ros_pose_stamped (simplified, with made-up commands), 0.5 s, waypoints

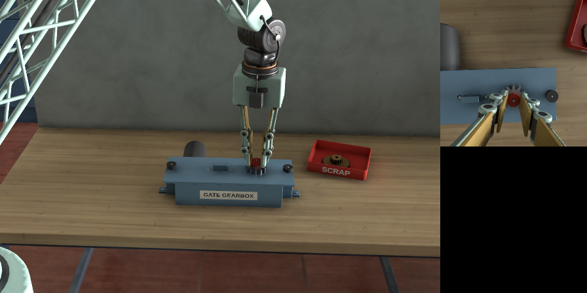R 551 -568 119, 0 0 -100, -17 -99 0, 25. Base. Camera -731 -521 884, 87 3 -50, 4 -100 1
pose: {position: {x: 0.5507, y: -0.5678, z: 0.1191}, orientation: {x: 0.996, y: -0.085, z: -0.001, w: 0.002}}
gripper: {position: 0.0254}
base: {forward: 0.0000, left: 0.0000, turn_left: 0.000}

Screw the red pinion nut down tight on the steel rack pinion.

pose: {position: {x: 0.5506, y: -0.5679, z: 0.1192}, orientation: {x: 0.950, y: -0.312, z: -0.001, w: 0.002}}
gripper: {position: 0.0404}
base: {forward: 0.0000, left: 0.0001, turn_left: 0.000}
